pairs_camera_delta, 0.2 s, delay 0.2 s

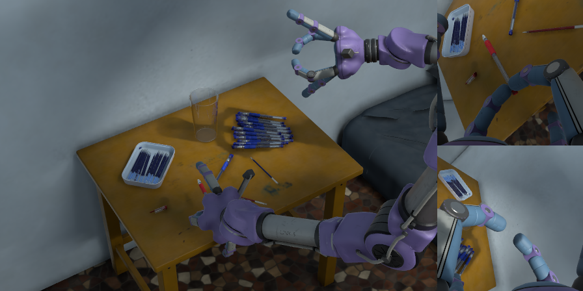R 188 -226 1853, -97 5 23, 10 -80 59, 22, tips 0 -21 163, 146 0 157, 0 21 163, -146 0 157. L -12 162 1837, -24 -2 97, 93 -30 22, 2, tips 0 11 162, 116 0 177, 1 -11 163, -116 0 177. Camera 1420, -3 -73 -68

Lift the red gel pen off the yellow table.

R: position x=-27 y=+57 z=-19 rotation rx=-13.5 ry=-5.7 rz=-6.9 grip=-1 thumb thumb_x=+0 thumb_y=+0 thumb_z=+0 index index_x=+0 index_y=+0 index_z=+0 middle middle_x=+0 middle_y=+0 middle_z=+0 ring ring_x=+0 ring_y=+0 ring_z=+0 | L: position x=-3 y=-24 z=-41 rotation rx=+1.9 ry=+6.3 rz=+13.8 grip=-2 thumb thumb_x=+0 thumb_y=-6 thumb_z=-5 index index_x=+0 index_y=+0 index_z=+0 middle middle_x=+0 middle_y=+8 middle_z=-6 ring ring_x=+0 ring_y=+0 ring_z=+0
